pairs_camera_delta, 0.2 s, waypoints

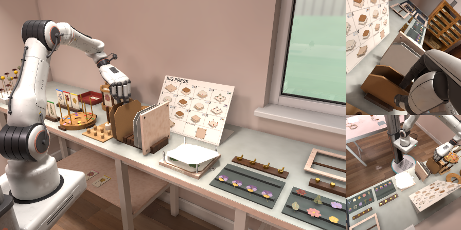R -256 -64 1364, 1 92 38, 81 21 -54, 3, tips 22 48 176, 22 84 178, 9 62 106, -14 57 94, -30 55 85. Base. Camera 664, -2 -92 -39

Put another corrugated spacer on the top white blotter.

position x=+1 y=+0 z=-1 rotation rx=-0.1 ry=+0.0 rz=+0.2 grip=-1 thumb thumb_x=+0 thumb_y=+0 thumb_z=+0 index index_x=+1 index_y=-1 index_z=+0 middle middle_x=+0 middle_y=+0 middle_z=+0 ring ring_x=+0 ring_y=+0 ring_z=+0 little little_x=+0 little_y=+0 little_z=+0 | base forward=+0 left=+1 turn_left=+0.0
